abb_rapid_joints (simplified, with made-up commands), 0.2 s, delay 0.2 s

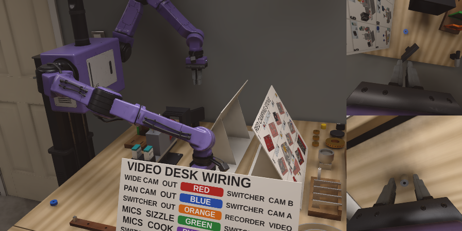R joints 84 20 60 46 88 75 12, 637 -233 31, 0 0 -100, -18 -98 0, 44. L joints 164 22 -6 118 138 54 -98, 430 340 252, 0 0 -100, -100 1 0, 13. Torso joints 810. Base. Camera 987 -1229 755, -38 85 -37, 92 38 -8
T_ROB_R: MoveAbsJ [84.1,20.4,59.9,46.2,88.4,74.9,12.1], v10, fine, tool0;
T_ROB_R: g_MoveTo 44.2;
T_ROB_L: MoveAbsJ [164.2,22.2,-6.3,118.2,138.5,53.6,-97.9], v10, fine, tool0;
T_ROB_L: g_MoveTo 12.7;
Set_torso [809.6];
Set_base [0.0,0.0,0.0];

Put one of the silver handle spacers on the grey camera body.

T_ROB_R: MoveAbsJ [84.0,20.3,59.9,46.0,88.4,74.9,12.0], v10, fine, tool0;
T_ROB_R: g_MoveTo 0.0;
